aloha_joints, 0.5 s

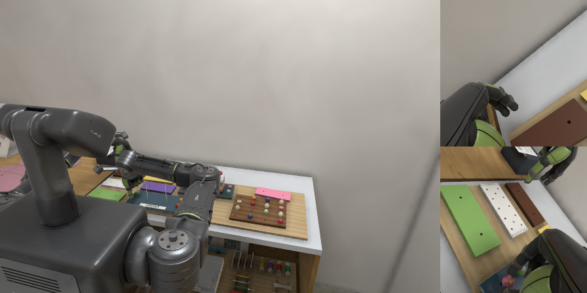R joints 86 -3 -88 82 55 -71 59, 488 173 911, -1 0 -100, 86 50 -1, 7, tips 15 30 125, 16 60 125, 6 44 71, -10 40 63, -21 40 56. L joints 73 34 -45 58 50 -74 12, 686 324 944, 0 0 -100, -100 1 0, 69, tips 15 -5 124, 24 -88 125, 6 -89 125, -10 -40 66, -21 -39 60. Torso joints 362. Base. Camera -303 -392 1536, 88 22 -42, 24 -97 1
[1.265, 0.589, -0.783, 1.019, 0.869, -1.290, 0.206, 0.71, 0.015, -0.005, 0.124, 0.024, -0.088, 0.125, 0.006, -0.089, 0.125, -0.010, -0.040, 0.066, -0.021, -0.039, 0.060, 1.510, -0.048, -1.536, 1.426, 0.967, -1.232, 1.035, 0.07, 0.015, 0.030, 0.125, 0.016, 0.060, 0.125, 0.006, 0.044, 0.071, -0.010, 0.040, 0.063, -0.021, 0.040, 0.056, 0.362, 0.000, 0.000, 0.000]

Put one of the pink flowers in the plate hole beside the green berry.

[1.265, 0.589, -0.783, 1.019, 0.869, -1.290, 0.206, 0.72, 0.015, -0.004, 0.124, 0.024, -0.089, 0.125, 0.006, -0.089, 0.125, -0.010, -0.041, 0.066, -0.021, -0.039, 0.060, 1.502, -0.058, -1.537, 1.400, 0.975, -1.239, 1.032, 0.00, 0.015, 0.033, 0.124, 0.015, 0.058, 0.125, 0.006, 0.044, 0.071, -0.010, 0.040, 0.063, -0.021, 0.040, 0.056, 0.362, 0.000, 0.000, 0.000]
